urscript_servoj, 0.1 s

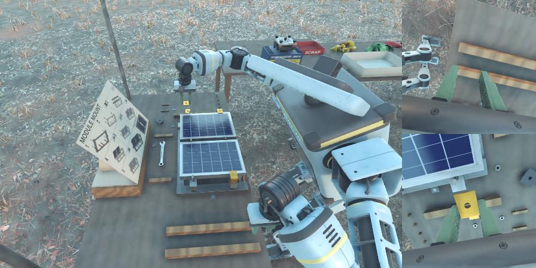R joints 133 54 -100 80 97 -91 -64, 574 -402 960, 1 0 -100, 100 -1 1, 29. L joints 96 72 -46 132 100 -111 -31, 365 331 989, 1 0 -100, 100 1 1, 34. Torso joints 378. Base. Camera 568 590 1643, -6 -73 -69, -100 8 0
servoj([2.3130, 0.9500, -1.7539, 1.3995, 1.7000, -1.5963, -1.1227]) # right
rq_move(187) # right
servoj([1.6824, 1.2538, -0.7996, 2.3028, 1.7405, -1.9329, -0.5325]) # left
rq_move(176) # left
set_torso([0.378])
set_base([0.000, 0.000, 0.0000])

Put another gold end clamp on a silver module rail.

servoj([2.3062, 0.9622, -1.7393, 1.5070, 1.7028, -1.5953, -1.0264]) # right
rq_move(255) # right
servoj([1.6835, 1.2513, -0.8002, 2.3024, 1.7397, -1.9344, -0.5309]) # left
set_base([0.000, 0.000, 0.0001])
